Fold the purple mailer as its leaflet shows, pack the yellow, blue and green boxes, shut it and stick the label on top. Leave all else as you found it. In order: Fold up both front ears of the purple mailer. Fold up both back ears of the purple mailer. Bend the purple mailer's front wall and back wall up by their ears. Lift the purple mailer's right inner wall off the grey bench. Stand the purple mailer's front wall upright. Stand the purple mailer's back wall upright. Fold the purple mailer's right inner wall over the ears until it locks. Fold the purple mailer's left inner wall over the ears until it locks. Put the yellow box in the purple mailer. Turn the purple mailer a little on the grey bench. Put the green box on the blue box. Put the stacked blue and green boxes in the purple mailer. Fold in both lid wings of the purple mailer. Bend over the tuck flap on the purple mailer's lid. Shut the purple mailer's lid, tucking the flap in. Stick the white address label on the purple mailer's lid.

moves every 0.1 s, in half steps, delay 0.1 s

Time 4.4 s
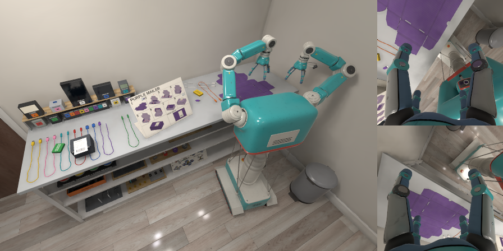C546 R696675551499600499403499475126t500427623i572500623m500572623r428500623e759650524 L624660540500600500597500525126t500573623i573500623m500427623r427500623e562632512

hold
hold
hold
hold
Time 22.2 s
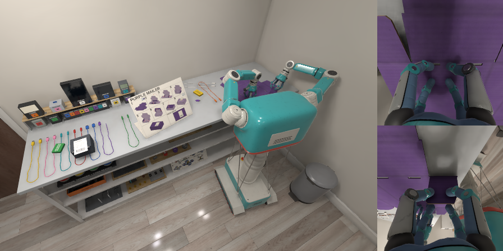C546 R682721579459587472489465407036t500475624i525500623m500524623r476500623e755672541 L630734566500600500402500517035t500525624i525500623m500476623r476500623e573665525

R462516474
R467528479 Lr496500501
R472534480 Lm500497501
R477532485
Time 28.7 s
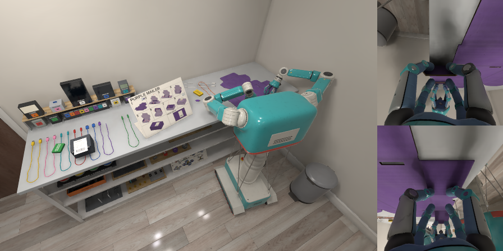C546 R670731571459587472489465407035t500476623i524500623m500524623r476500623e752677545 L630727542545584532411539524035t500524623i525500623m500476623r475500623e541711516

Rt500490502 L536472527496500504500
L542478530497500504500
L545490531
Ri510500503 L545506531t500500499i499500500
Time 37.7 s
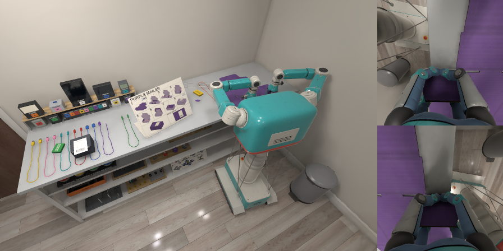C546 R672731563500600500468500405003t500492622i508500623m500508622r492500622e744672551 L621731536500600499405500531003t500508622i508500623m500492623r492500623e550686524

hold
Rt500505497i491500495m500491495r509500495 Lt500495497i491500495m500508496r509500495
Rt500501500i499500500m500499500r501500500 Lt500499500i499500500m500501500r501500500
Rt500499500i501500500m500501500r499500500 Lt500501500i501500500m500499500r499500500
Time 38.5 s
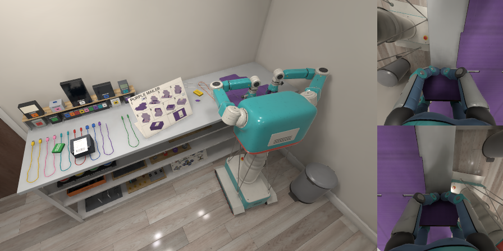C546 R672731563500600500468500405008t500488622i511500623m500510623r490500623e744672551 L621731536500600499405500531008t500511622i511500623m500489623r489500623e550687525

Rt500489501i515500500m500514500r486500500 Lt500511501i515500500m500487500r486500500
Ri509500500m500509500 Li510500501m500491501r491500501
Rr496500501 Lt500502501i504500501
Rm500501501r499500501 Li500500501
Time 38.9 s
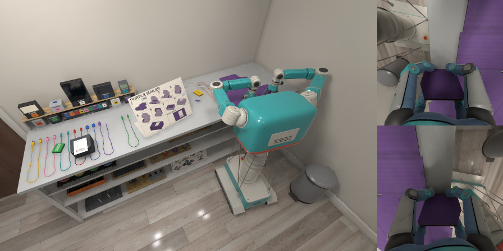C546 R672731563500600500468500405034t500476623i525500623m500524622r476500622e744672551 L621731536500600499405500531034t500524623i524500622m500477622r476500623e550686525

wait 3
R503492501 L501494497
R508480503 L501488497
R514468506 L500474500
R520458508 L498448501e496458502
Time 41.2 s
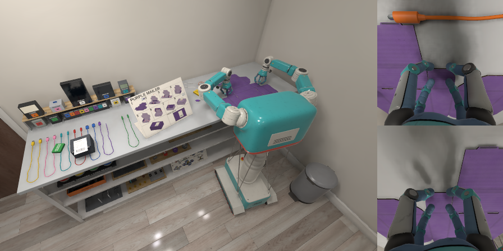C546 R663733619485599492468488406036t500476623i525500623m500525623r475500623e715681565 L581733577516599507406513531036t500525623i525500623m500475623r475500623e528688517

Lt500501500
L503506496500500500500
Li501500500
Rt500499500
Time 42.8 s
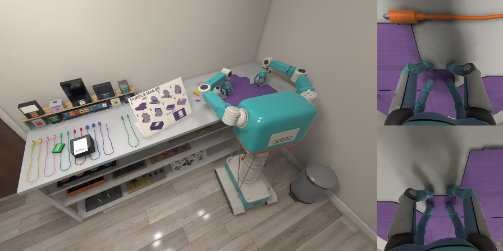C546 R663735619485599493469489406035t500476623i524500623m500525623r475500623e714682565 L582733577515599508406512531035t500524623i525500623m500475623r475500623e528688517

R494502496 L510504502
R490502494 L513504503t500503501
R489502492t500498501i501500501 L513504503
R490502494 L513502503
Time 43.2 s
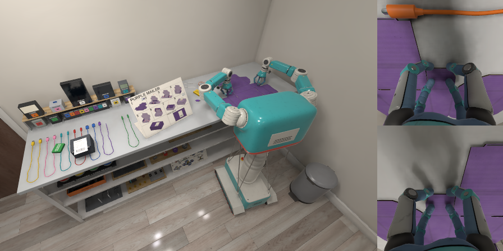C546 R662735619485599493469489406037t500474623i525500623m500525623r475500623e714682565 L583733578515599508406512531036t500525623i525500623m500475623r475500623e530688517

R494502496t500499501
Rt500500501
R496502496t500501500 Lt500501501i499500500
Li498500500
Ri498500500
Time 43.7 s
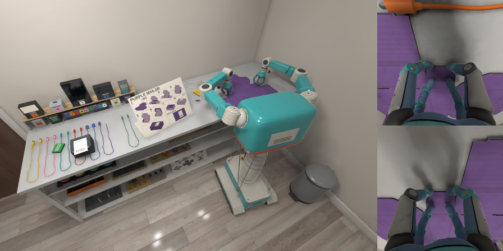C546 R660734618485599493469489406038t500474624i527500624m500525623r475500623e714682565 L584733579515599508406512531037t500526624i527500624m500475623r475500623e531687518

Rt500501499 Li497500500
R498498496497500504500 L505500497501500497500
R498494496495500507500i497500499 L503496496503500492500i496500500
R498488496493500513500i496500499 L503492496506500486500t500501500i496500499
R498484496491500518500 L503486496509500482500t500500499
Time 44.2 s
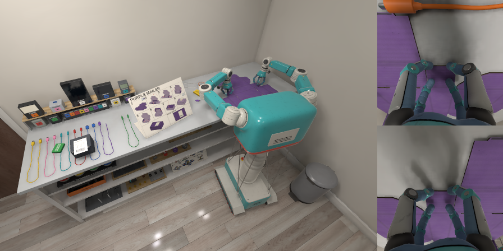C546 R660734618482598491470486406037t500475623i528500624m500525623r475500623e714682565 L584733579518598509406514532037t500526624i527500624m500475623r475500623e530688517

R498480496489500523500i494500498 L503478496512498478500i495500498
R498476496489500526500i493500498 L504472498514498475500t500499500i494500498
R496472496487500527500i491500497 L506470499513500473500t500499500i492500498
R490468494488500524500 L512466501511500474500i491500497
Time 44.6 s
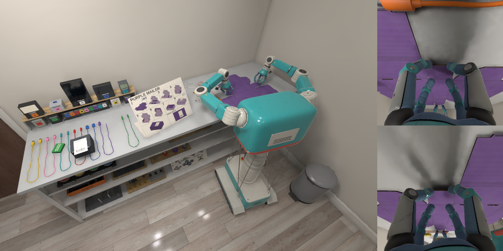C546 R660730618467593483473474407037t500475623i530500625m500525623r475500623e716683564 L583729579533593517409526533037t500526623i530500624m500475623r475500623e523690513

R481464489489500519500i489500496 L521462505510500479500i489500497
R470462484494500514500i489500496 L530460510506500486500i488500497
R461466480i488500497 L541462515i487500497
R453476479i488500498 L548472520503498496500i487500497
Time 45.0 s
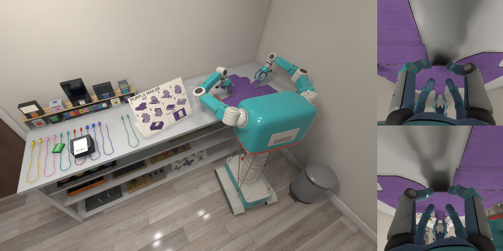C546 R657721616456587478477466409037t500475623i526500622m500525623r475500623e716682564 L587721580544587521413535535036t500525623i528500623m500475623r475500623e520691511

R449486479 L551484526i489500498
R448496477i498500502 L549496527
R450508476i503500503 L548508525i501500502
R455518478i508500505 L545518522i506500504
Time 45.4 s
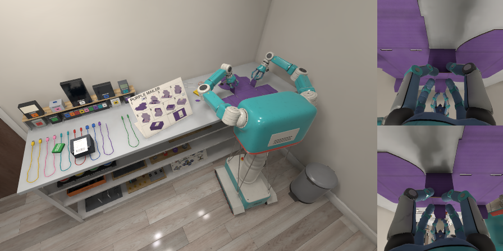C546 R647718611456587478477465409037t500475623i513500618m500525623r475500623e714681565 L597717585544587522413535535036t500525623i513500618m500475623r475500623e528688517

R460524478i509500504 L544520520i508500504
R462524479i508500503 L539522516i508500503
R465530480i507500502 L537528515i507500503
R471532483i507500502 L531532513i507500502
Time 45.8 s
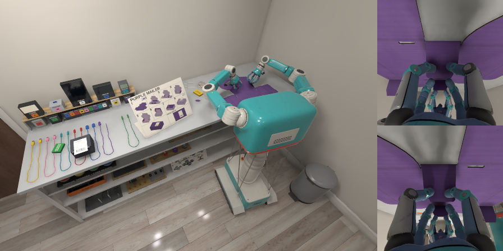C546 R638724607456587478477465409037t500475623i522500623m500525623r475500623e711684565 L605723589544587522413535535036t500525623i521500623m500475623r475500623e537689521

R478530488 L522530509
R487524491 L513524504i505500501
R493516495i503500500 L508516503
R499502498 L504500498i503500500
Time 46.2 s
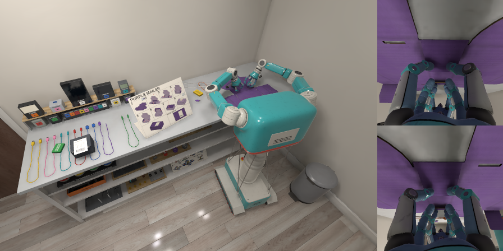C546 R634730605456587478477465409037t500475623i526500624m500525623r475500623e709687565 L610729592544587522413535535036t500525623i526500624m500475623r475500623e542692522

R504482500 L497482495i502500500
R511464504i501500500 L490464494
R517450507 L482448491
R522446509i499500499 L476442488i500500499
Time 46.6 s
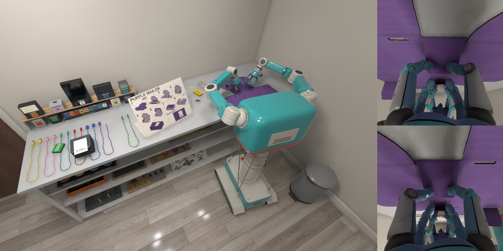C546 R635726605456587478477465409037t500475623i527500624m500525623r475500623e710686566 L608725591544587523413535535036t500525623i527500624m500475623r475500623e541691522

R529442512i498500499 L472438485i498500500
R526446511 L477446485
R517460507i498500500 L484464490i498500500
R508478503 L493484495
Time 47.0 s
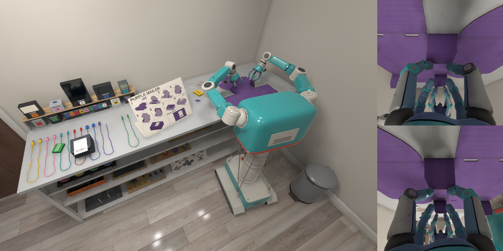C546 R641714608456587478477465409037t500475623i526500623m500525623r475500623e711680565 L603713588544587523413535535036t500525623i526500624m500475623r475500623e536685521

R504490500
L499496498
hold
hold
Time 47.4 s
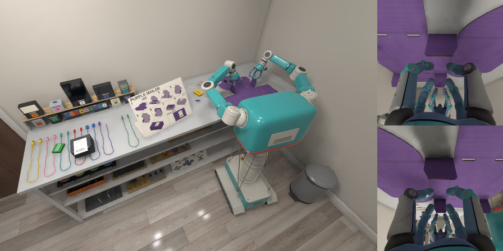C546 R641713608455587478477465409037t500475623i525500623m500525623r475500623e712679565 L602712588544587523413535535036t500525623i525500623m500475623r475500623e535684520

hold
R503498496 L504496496499500503500t500501500m500499500r499500500
R513498482505500493500 L520496486495500512500t500509500i509500500m500491500r491500500
R529496460513502482500 L537494472489500523500t500517500i516500500m500483500r483500500
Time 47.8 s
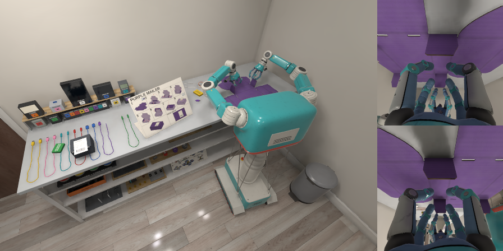C546 R642713608456587478477466409037t500475623i525500623m500525623r475500623e712679565 L603712587543588522413534534037t500525623i525500623m500475623r475500623e535684520

R547494438520502472500 L558490455481502537500
R555494423523502466500e570458474 L572490443476502546500
R561496417524502463500e560456472 L569500445478500545500e610462518
R562496415524500463500 L557514453481500539500
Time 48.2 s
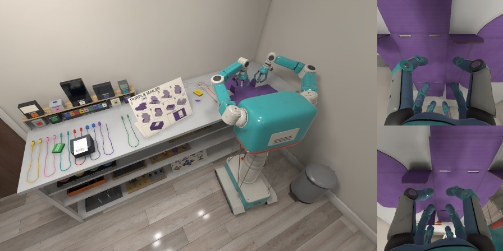C546 R653713594477597493470486406037t500475623i525500623m500525623r475500623e725673561 L615711577516598508406513532068t500541623i540500623m500460623r459500623e551674525

R557500413519500470500 L535540471488500524500
R551498414512500480500 L516556487495500512500
R549502410505500488500 L504568494
R544504410 L501566497
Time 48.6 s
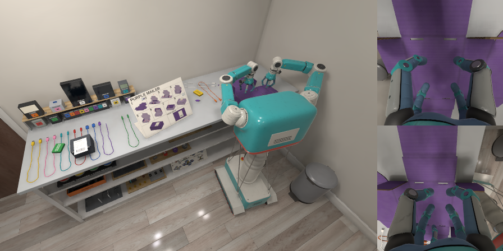C546 R666713576496600506468505405037t500475623i525500623m500525623r475500623e736666555 L621722572500600500405500531070t500542623i541500623m500459623r458500623e565675526

R539504418 L501554497
R534502429 L501542497
R522500455 L501530497
R512500478 L499524498
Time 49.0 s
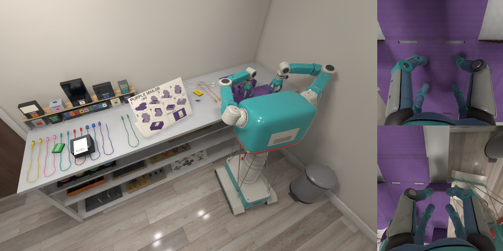C546 R674714560497600506468505405037t500475623i525500623m500525623r475500623e747664547 L621733572500600500405500531070t500542623i541500623m500459623r458500623e565682526

R503500492 L500518500
L500520500
hold
R501498502 Li501500501
hold
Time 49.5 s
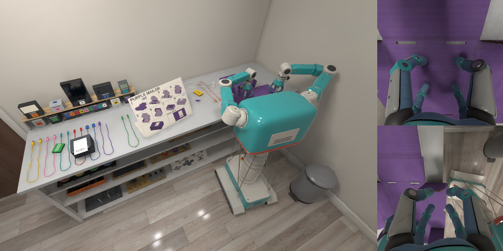C546 R675715558497600506468505405037t500475623i525500623m500525623r475500623e748664545 L621734572500600501405500531070t500542623i541500623m500458623r458500623e565682526

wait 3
R500498504 Lr500500501
hold
Lt500499500m500499501
hold
Li501500501
Li501500502
R499504503t500505500i495500500m500495500r505500500
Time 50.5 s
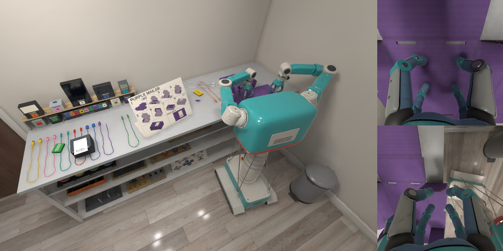C546 R675715558497600506468505405037t500475623i525500623m500525623r475500623e748664545 L621734572500600500405500531070t500542623i541500623m500458623r458500623e565682526

R501514502
R501524502t500505500i495500500m500495500r505500500 Lm500499501r500500502
R501532502t500505500i495500500m500494500r506500500 Li502500502
R500536500t500505500i495500500m500494500r506500500
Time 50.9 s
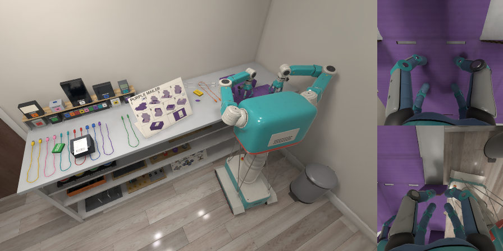C546 R675719558497600506468505405027t500480623i520500623m500520623r479500623e748665546 L621734572500600500405500531070t500541623i542500623m500458623r459500623e565682526

R500534500t500499500i495500500m500494500r506500500
R500526500i494500500m500494500r506500500 Lt500501500
R499512503i494500500m500494500r506500500 Lr499500501
Ri494500500m500494500r506500500e502494499
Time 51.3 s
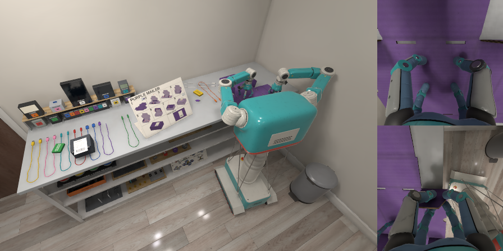C546 R675726558497600506468505405020t500481623i515500624m500514624r486500624e748669547 L621733572500600500405500531070t500541623i542500623m500458624r459500623e565682526

Ri494500499m500494499r506500499
R500498500i494500499m500494499r506500499
Ri498500499m500494499r506500499 Li501500501
R501498502t500503499i495500497m500495497r505500497 Lr498500501
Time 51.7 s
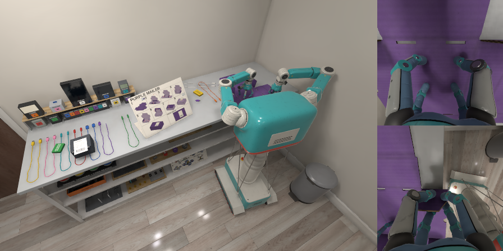C546 R675726558497600506468505405016t500480623i510500624m500509624r491500624e748668546 L621733572500600500405500531070t500542623i542500623m500458624r459500623e565682526

Rt500507497i489500493m500489493r511500493
R497492508497500499500t500512495i482500489m500483489r517500489 Lm500500499
R492482515492500497500t500512494i480500487m500481487r519500487 Lr498500500
R489478523488500495500t500508496m500482488r518500488
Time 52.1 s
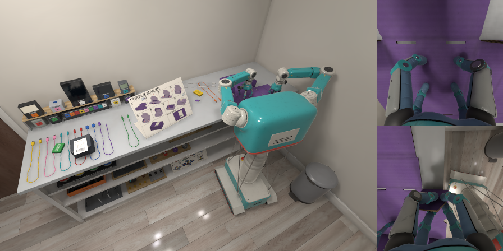C546 R674725559498600504468503405006t500488620i509500623m500507622r493500623e748668547 L621733572500600501405500531070t500542623i542500623m500458623r459500623e565682526

R486478530485500492500t500504498
R483478533485500492500i481500488 Lr498500501
R482480531486500494500r518500487
R482484531488500495500 Lt500499500
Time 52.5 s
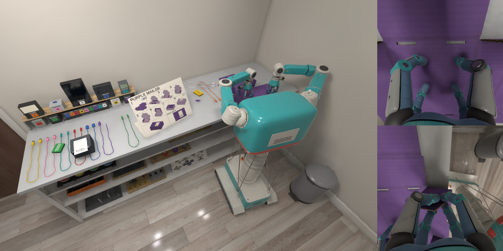C546 R672721565504600493469494405003t500490619i509500623m500507622r493500623e741668552 L622734572500600500405500530071t500542623i541500623m500458623r457500623e565682526

R480490532490500494500t500502499m500482488r518500488
R480492532491502496500 Li503500502m500500501
R480494532492502497500r518501488 Li504500502r500500501
R484494526495500498500r518501488 Li505500502r501500501
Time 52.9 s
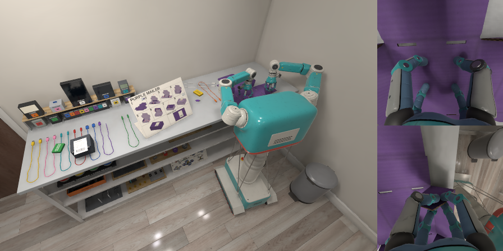C546 R669720571509598484468487406003t500490619i510500623m500507622r493500623e734669556 L621734572500600501405500530070t500542623i539500623m500458623r457500623e565682526

R488496515497500499500i479501487r518501488 Li506500502
R491498509i479501487r518501488
R494498505501502502500i479501487r518501488 Li507500502r502500501
Ri479501487r518501488
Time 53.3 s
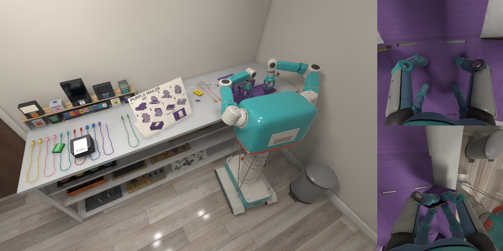C546 R668719573510598481469485406003t500490619i510500623m500506622r493500623e730670559 L621734572500600501405500530069t500542623i539500623m500459623r457500623e565682526

Ri479501487r518501488
Ri479501487r518501487 Li508500502r503500501
Rt500501499i489501494m500491494r510501494
Rt500499500i499500500m500499500r501500500 L501520497i509500502
Rt500498500i501500500m500502500r498500500 Lm500499500
Rt500497500i503500500m500503500r497500500 L501520497i510500502r503500501
Rt500496500i503500499m500503499r496500499 Lr503500501
Rt500491502i510500499m500512500r487500500 Lr503500501
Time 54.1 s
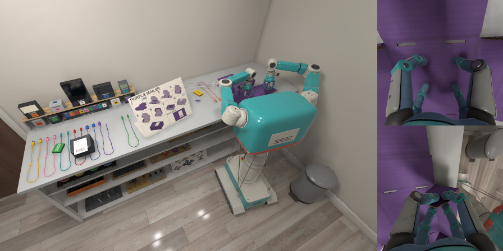C546 R667719573510598481468485406007t500488619i513500624m500509623r491500623e730670559 L621734572500600501405500530070t500542623i540500623m500458623r458500623e565682526

R500492500t500489503i513500499m500515501r483500500
R500478500i510500500r487500501 Li510500502
R498462505t500495502
R493448517504500503500
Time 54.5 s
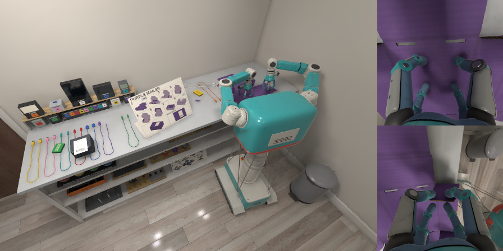C546 R667717574509598481468485406030t500478622i523500623m500521623r478500623e730669559 L621734572500600501405500530070t500542623i541500623m500458623r458500623e565682526

R480454539510500506500t500499501m500502500
R465472569518500509500 Li510500501
R455488592523500511500
R450494601526500511500
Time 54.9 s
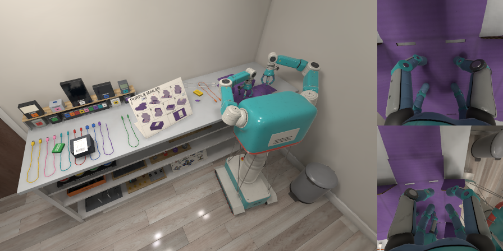C546 R663708583505599489468491406035t500476623i525500623m500524623r475500623e726666560 L621733572500600501405500530070t500542623i541500623m500458623r458500623e565682526

R450502597521500510500 Li511500501
R454510591515500508500
R457520584512500505500
R464526574 Lm500501500
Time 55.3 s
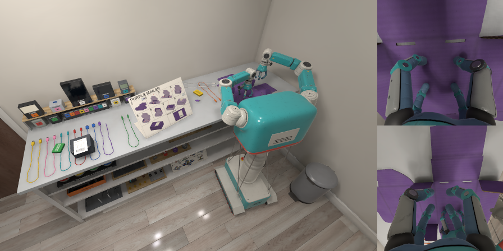C546 R652709604498600504469503405036t500476623i525500623m500525623r475500623e713667564 L621734573500600501405500530070t500542623i541500623m500458623r459500623e565682526

R473524554 Lr501500500
R486514530
R495504512 Li511500502
hold
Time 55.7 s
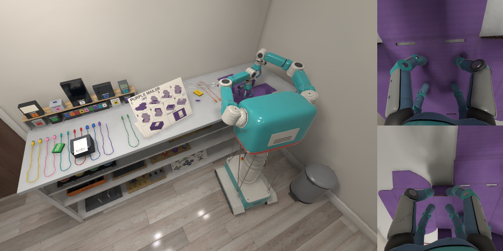C546 R646714616497600506469505405036t500476623i525500623m500525623r475500623e702670566 L621734573500600501405500530070t500542623i542500623m500458623r459500623e565682526

hold
hold
Lr501500501
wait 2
R501498497
Li512500502
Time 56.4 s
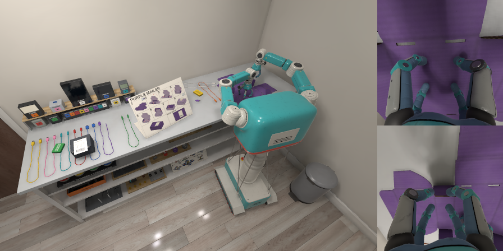C546 R645714617497600506468505405036t500476623i525500623m500525623r475500623e701670566 L621734573500600500405500530070t500542623i541500623m500458623r459500623e565682526

hold
hold
R496508502500498500500t500505500i495500500m500495500r505500500 L501520497
R493518504
R492530506500496500500t500505500m500495500r506500500 L501520497r500500501
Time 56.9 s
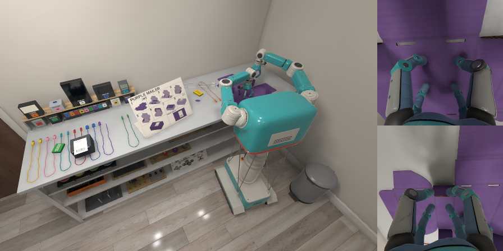C546 R645715617497600506469505405035t500476623i525500623m500524623r476500623e701671566 L621734573500600500405500530070t500542623i542500623m500459623r459500623e566682526

R491534509500494500500t500505500i495500500m500494500r506500500
R491534509500494500500t500505500i495500500m500494500r506500500 Lr499500501
R490532507t500505500i495500500m500494500r506500500 Li511500501
R493520504500498500500t500505500i495500500m500494500r506500500 Lr498500501
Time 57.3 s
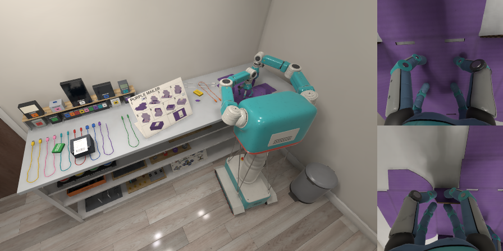C546 R643722618497600506473505404022t500483623i519500623m500518624r482500624e699674566 L622734573500600500405500530069t500542623i542500623m500459623r460500623e566682526

R498508501t500505500i495500500m500494500r506500500
Rt500505500i495500500m500494500r506500500 Lr497500501
Rt500505500i495500500m500494499r506500499 Li510500501
Rt500505500i494500500m500494499r507500499 Lm500499500
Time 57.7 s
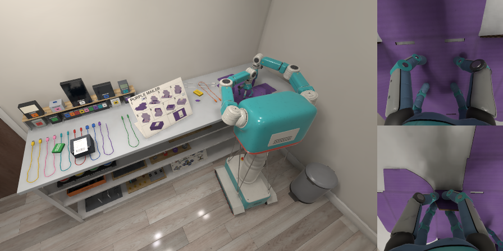C546 R642725619497600506473505404010t500489623i513500623m500512624r489500624e698676567 L622734573500600500405500530069t500542623i543500623m500459623r460500623e566682526

Rt500500499r502500499 L500520496r496500501
Rt500502499i498500499m500497499r503500499
R502496499t500507496i491500495m500490495r510500494
R505490493506500504500t500513493i485500490m500484490r517500489 Li509500501r495500501
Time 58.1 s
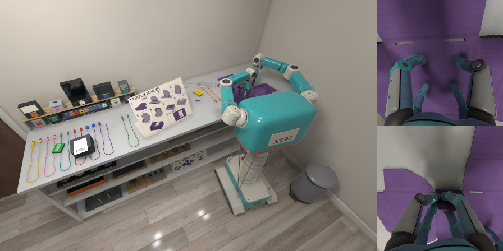C546 R642725619497600506473505404006t500490624i510500624m500509624r490500624e698676567 L622734573500600500405500530069t500542623i543500623m500459623r460500623e566682526

R509482482513498507500t500515491i480500487m500479486r522500486
R516478474519500511500r520500487
R519478470522500513500i482500488 Lr494500501
R520480468523500515500i483500489
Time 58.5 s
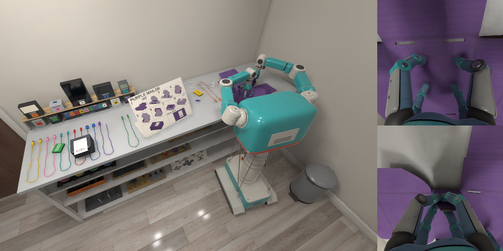C546 R645723615491598517473514405002t500492623i508500623m500508623r493500623e708675566 L622734573500600500405500531069t500541623i543500623m500458623r460500623e566682526

R518482464526500516500e579490478 Li508500502r494500502
R519486461526498516500e575492475 Li507500502
R519490461526498516500e565494474 Lt500501501
R517494462526498516500 Lt500501500i504500501
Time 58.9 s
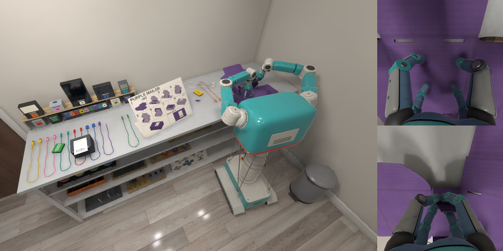C546 R649721609480591537470530409003t500492623i508500622m500508623r493500623e725674561 L622734572500600500405500532070t500541623i546500623m500458623r459500623e566683526

R517500462524498517500 Li502500501
R517508462522498513500 Li500500501r493500501
R516514465519500511500 Li498500501r493500501
R515522468513500509500 Li497500501
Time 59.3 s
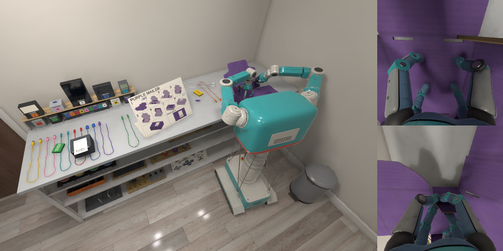C546 R652720602470579554466544417003t500492623i508500622m500508623r493500623e738674555 L622734572500600500405500532071t500542623i548500623m500458623r459500623e566682526

R512528471508498507500 Li496500501r492500501
R509528482502498504500 Li495500501
R504526491497498499500 Li494500501
Li494500501
